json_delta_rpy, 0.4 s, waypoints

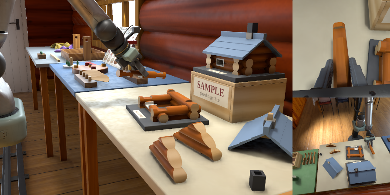R 571 -29 119, 67 9 -74, 13 -99 0, 29. Base. Camera 116 -1075 317, 40 88 -25, 91 -41 1

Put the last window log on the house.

{"arm": {"position": {"x": 13.2, "y": -41.5, "z": 10.3}, "rotation": {"roll": -0.5, "pitch": 1.1, "yaw": -25.3}, "grip": 0.00}, "base": {"forward": 0.0, "left": 0.2, "turn_left": 0.0}}
